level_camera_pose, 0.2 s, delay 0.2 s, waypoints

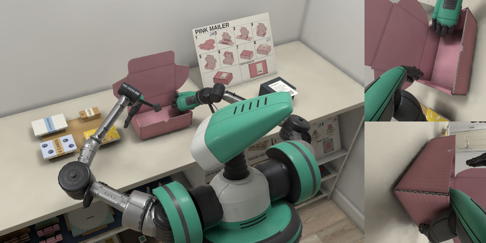R 13 1053 1282, -25 70 67, -94 0 -35, 4, tips 11 34 124, 21 52 124, 4 54 124, -12 54 121, -27 54 110. L -174 958 1117, -30 95 8, -27 -1 -96, 96, tips 16 18 120, 21 -112 121, 4 -112 122, -12 -113 118, -28 -110 98. Base. Camera 1890, 1 66 75, 100 -2 0
R503763570475570567406500465004t500500500i500500500m500500500r500500500l500500500 L457739529470595508473499404096t500500500i500500500m500500500r500500500l500500500 B500500500

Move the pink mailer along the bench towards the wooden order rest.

R503763571474570567406500465000t504527489i499489495m501495498r500497499l500499499 L457739529470595508472499404096t500501500i500501500 B523509502
